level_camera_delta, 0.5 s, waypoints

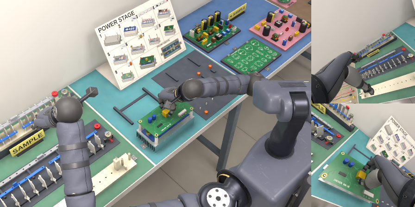R 52 1214 1025, -2 100 -2, -68 0 74, 10, tips 15 29 124, 15 62 125, 6 45 62, -10 43 56, -21 39 53. L -287 980 741, 0 100 0, 77 0 -64, 96, tips 15 12 123, 21 -106 124, 4 -106 125, -13 -107 122, -28 -104 102. Base. Camera 1333, 1 75 66, 100 -1 0

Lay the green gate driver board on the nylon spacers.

R500508500500500500490t502520493i503480493m500500500r500500499l501500500 L500500500 B500500500
